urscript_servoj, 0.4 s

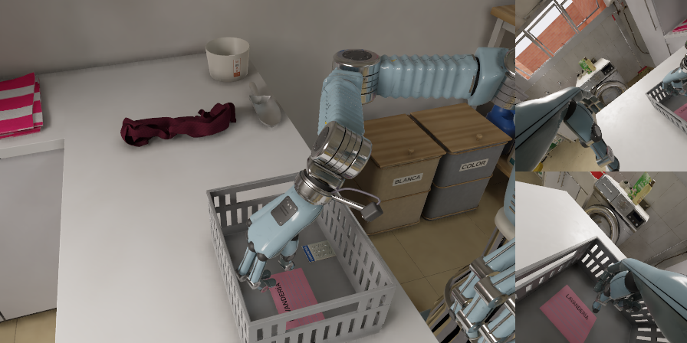R joints 87 45 -64 92 61 -79 55, 632 -39 910, -28 -10 -96, 95 14 -29, 24, tips 16 69 127, 26 109 127, 7 109 127, -9 63 72, -20 61 63. L joints 90 95 -34 120 88 -88 51, 495 246 1175, 0 0 -100, -100 0 0, 108, tips 16 -23 126, 25 -155 127, 6 -155 127, -11 -156 122, -28 -156 103. Torso joints 303. Camera 805 396 1523, -23 -73 -64, -95 30 0
servoj([1.5268, 0.7927, -1.1151, 1.6047, 1.0575, -1.3863, 0.9608]) # right
rq_move(199) # right
set_thumb([0.016, 0.069, 0.127]) # right
set_index([0.026, 0.109, 0.127]) # right
set_middle([0.007, 0.109, 0.127]) # right
set_ring([-0.009, 0.063, 0.072]) # right
set_little([-0.020, 0.061, 0.063]) # right
servoj([1.5783, 1.6559, -0.6000, 2.0933, 1.5273, -1.5405, 0.8925]) # left
rq_move(0) # left
set_thumb([0.016, -0.023, 0.126]) # left
set_index([0.025, -0.155, 0.127]) # left
set_middle([0.006, -0.155, 0.127]) # left
set_ring([-0.011, -0.156, 0.122]) # left
set_little([-0.028, -0.156, 0.103]) # left
set_torso([0.303])

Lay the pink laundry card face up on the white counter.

servoj([1.4063, 0.7888, -1.1629, 1.6411, 0.9076, -1.2549, 0.9950]) # right
set_middle([0.006, 0.109, 0.127]) # right
set_ring([-0.010, 0.063, 0.071]) # right
set_little([-0.020, 0.061, 0.062]) # right
servoj([1.5773, 1.6556, -0.6003, 2.0933, 1.5269, -1.5395, 0.8924]) # left
